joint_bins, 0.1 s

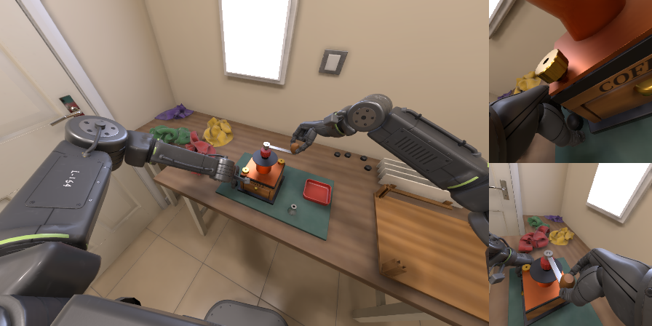R joints 79 43 -68 98 87 -62 35, 555 -74 247, -19 39 -90, 90 44 0, 10, tips 12 24 104, 12 57 105, 5 38 53, -9 35 47, -18 35 43. L joints 94 34 -125 102 41 -52 96, 555 131 27, 0 0 -100, -100 0 0, 24, tips 13 -14 105, 13 -64 106, 5 -37 62, -9 -34 55, -18 -33 50. Torso joints 700. Base. Camera 135 14 573, 70 13 -70, 18 -98 0

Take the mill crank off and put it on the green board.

129 128 129 128 129 127 129 0 128 128 128 128 128 128 128 128 128 128 128 128 128 128 128 135 132 129 133 134 128 125 84 128 130 128 127 126 128 128 128 128 128 128 128 128 128 128 128 128 128 128
